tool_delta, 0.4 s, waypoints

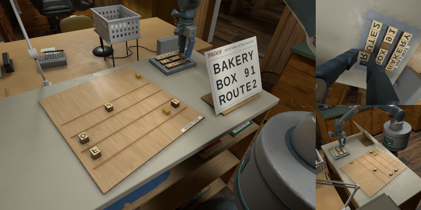R 138 438 904, 0 100 -1, -57 0 82, 27. Base. Camera 514, 2 66 75, 100 -3 0

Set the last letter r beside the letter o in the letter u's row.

R463510516499500503492 B500500500
